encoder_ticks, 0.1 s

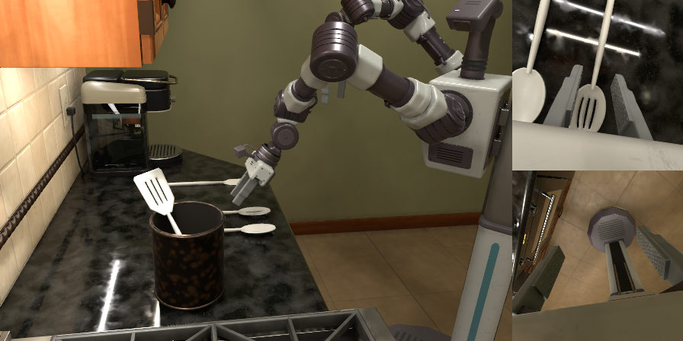R joints 136 -4 -101 81 -84 48 173, 443 53 272, 0 0 -100, 0 -100 0, 104. L joints -39 133 9 118 -46 -22 7, 497 495 48, 41 40 -82, 70 -71 0, 40. Torso joints 707. Camera -172 1334 567, 54 -75 -37, -81 -59 3
3600,2006,894,2973,1094,2592,4014,104,1605,3558,2147,3389,1520,1793,2128,40,707

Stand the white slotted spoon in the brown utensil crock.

3600,2006,894,2974,1094,2592,4014,104,1605,3557,2146,3387,1521,1794,2126,40,707
